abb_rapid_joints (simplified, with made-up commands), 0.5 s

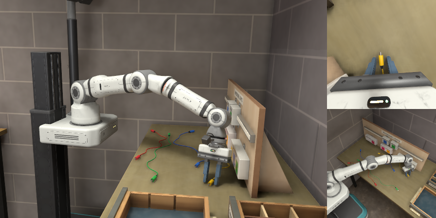R joints 26 73 39 -16 67 89, 718 -385 14, -8 -25 -97, -95 32 -1, 30. Torso joints 515. Base. Camera 729 -1375 476, -18 96 -21, 98 19 2
MoveAbsJ [26.1,72.6,38.6,-16.1,67.2,88.9], v10, fine, tool0;
g_MoveTo 30.0;
Set_torso [514.7];
Set_base [0.0,0.0,0.0];

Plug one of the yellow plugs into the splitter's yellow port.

MoveAbsJ [26.1,72.7,38.5,-16.1,67.3,88.9], v10, fine, tool0;
g_MoveTo 0.0;
Set_base [0.1,0.0,0.0];
